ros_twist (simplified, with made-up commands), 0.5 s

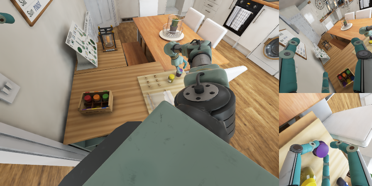R 284 -794 81, -39 -42 -82, -92 23 32, 38, tips 0 -28 147, 20 11 144, -26 17 147. L 430 -95 659, 58 -77 -25, -81 -59 -6, 142, tips 0 82 147, 71 -41 147, -71 -41 147. Base. Head -47 54. Camera 74 -57 682, 40 -43 -81, -73 -68 0

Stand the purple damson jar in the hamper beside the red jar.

right_twist: {linear: {x: 0.002, y: 0.006, z: 0.137}, angular: {x: 0.00, y: 0.00, z: 0.00}}
right_gripper: {position: 0.024}
right_thumb: {thumb_x: 0.000, thumb_y: 0.000, thumb_z: 0.000}
right_index: {index_x: 0.000, index_y: 0.000, index_z: 0.000}
right_middle: {middle_x: 0.000, middle_y: 0.000, middle_z: 0.000}
left_twist: {linear: {x: 0.000, y: 0.000, z: 0.000}, angular: {x: 0.00, y: 0.00, z: 0.00}}
left_gripper: {position: 0.142}
left_thumb: {thumb_x: 0.000, thumb_y: 0.000, thumb_z: 0.000}
left_index: {index_x: 0.000, index_y: 0.000, index_z: 0.000}
left_middle: {middle_x: 0.000, middle_y: 0.000, middle_z: 0.000}
cmd_vel: {linear: {x: 0.000, y: 0.000}, angular: {z: 0.000}}
head: {pan: 0.00, tilt: 0.00}
